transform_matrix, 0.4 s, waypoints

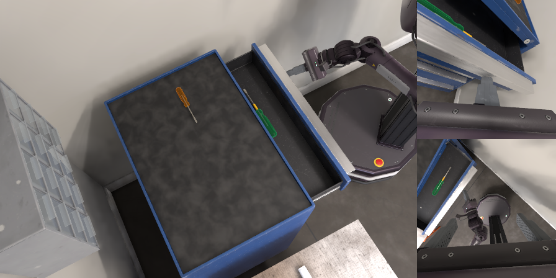R 438 73 1329, 0 0 -100, 0 -100 0, 110. L 433 210 913, 81 29 -50, 57 -57 59, 0. Camera 357 1026 2159, 21 -35 -91, -94 -31 -10
right matrix: 1.000 0.002 -0.001 0.438 0.002 -1.000 -0.002 0.073 -0.001 0.002 -1.000 1.329; gripper: 0.110
left matrix: 0.117 0.571 0.813 0.433 0.765 -0.574 0.293 0.210 0.633 0.587 -0.504 0.913; gripper: 0.000

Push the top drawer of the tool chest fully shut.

right matrix: 1.000 0.002 -0.002 0.438 0.002 -1.000 -0.003 0.073 -0.002 0.003 -1.000 1.329
left matrix: 0.113 0.570 0.814 0.505 0.764 -0.573 0.296 0.285 0.635 0.588 -0.501 0.914
